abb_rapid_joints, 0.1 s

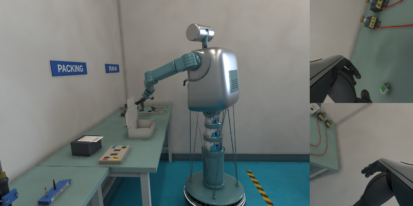R joints 76 86 -88 121 17 -62 68, 480 -481 221, 23 -39 -89, 94 -17 31, 96, tips 15 -12 123, 21 106 124, 4 106 125. L joints 79 14 -104 63 42 -87 79, 578 218 74, -21 41 -89, -90 -44 1, 19, tips 17 -23 106, 17 -71 108, 7 -44 74. Torso joints 341. Base. Camera -555 1322 421, 64 -75 -17, -77 -64 -6
T_ROB_R: MoveAbsJ [75.9,86.1,-88.5,121.5,17.5,-61.7,68.0], vmax, fine, tool0;
T_ROB_R: g_MoveTo 96.0;
T_ROB_R: Set_thumb [15.0,-12.0,123.1];
T_ROB_R: Set_index [21.2,105.6,124.3];
T_ROB_R: Set_middle [4.0,106.3,125.3];
T_ROB_L: MoveAbsJ [79.0,14.2,-104.0,62.9,41.5,-86.6,78.8], vmax, fine, tool0;
T_ROB_L: g_MoveTo 18.9;
T_ROB_L: Set_thumb [16.8,-23.2,106.4];
T_ROB_L: Set_index [16.8,-70.6,107.9];
T_ROB_L: Set_middle [6.5,-43.5,73.8];
Set_torso [341.2];
Set_base [0.0,0.0,0.0];

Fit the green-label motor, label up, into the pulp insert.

T_ROB_R: MoveAbsJ [75.8,86.1,-88.5,121.5,17.4,-61.6,68.1], vmax, fine, tool0;
T_ROB_L: MoveAbsJ [76.7,11.4,-105.3,60.5,39.0,-83.6,78.2], vmax, fine, tool0;
T_ROB_L: g_MoveTo 18.8;
T_ROB_L: Set_index [16.5,-71.2,107.7];
T_ROB_L: Set_middle [6.6,-43.6,73.3];
Set_base [-0.1,0.1,0.0];
